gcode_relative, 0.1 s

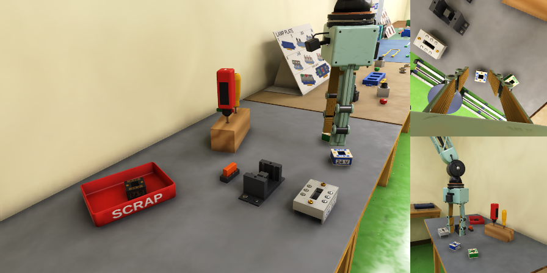R 760 -23 95, 1 1 -100, 49 -87 -1, 65. Base. Camera 576 678 393, 59 -70 -41, -78 -63 -6

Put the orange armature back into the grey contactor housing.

G91 G1 X-6.0 Y-6.9 Z-6.7 A0.0 B0.1 C-0.7 S65.3
